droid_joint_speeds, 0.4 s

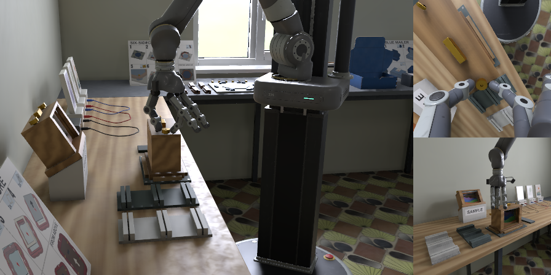R joints 45 24 4 119 -13 45 -138, 411 -300 180, 1 2 -100, 7 100 2, 30, tips 0 -28 176, 30 123 158, 0 25 178, -30 125 157. Torso joints 778. Base. Camera 1735 382 596, -88 -36 -29, -39 92 2

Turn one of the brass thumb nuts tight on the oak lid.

[0.00, 0.01, 0.00, 0.00, 0.00, -0.01, 0.00, 0.88, 0.000, 0.015, 0.000, 0.000, 0.000, 0.000, 0.000, -0.011, 0.000, 0.000, -0.004, 0.003, 0.000, 0.000, 0.000, 0.000]
